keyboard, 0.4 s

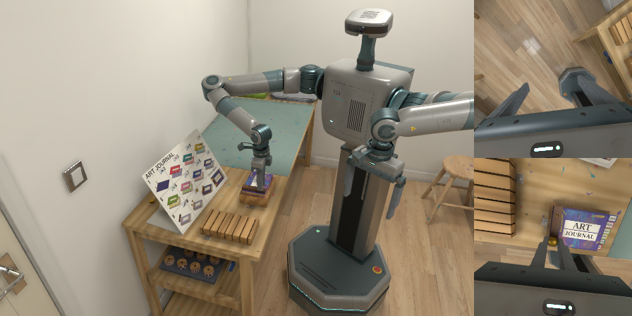R 68 908 1163, 0 100 0, 33 0 94, 24. L 360 664 753, 0 100 0, -65 0 76, 128. Base. Camera 1013, -2 55 84, 100 4 0

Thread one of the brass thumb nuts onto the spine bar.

R> f2 e2 x9
